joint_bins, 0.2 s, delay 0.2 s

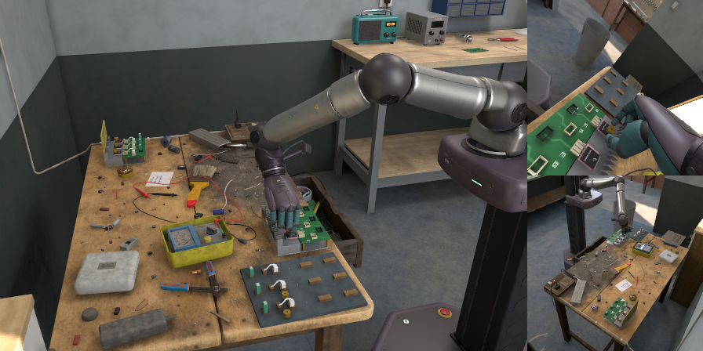R joints -7 73 -47 73 -104 -89 28, 558 -66 60, 0 0 -100, -11 99 0, 9, tips 16 30 123, 16 64 125, 7 44 73, -10 41 66, -21 40 59. Torso joints 692. Base. Camera 860 867 714, -22 -86 -46, -97 25 -1

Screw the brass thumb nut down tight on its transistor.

128 128 128 128 128 128 128 0 127 132 128 130 125 128 128 128 128 128 128 128 128 128 128 128 128 128 128
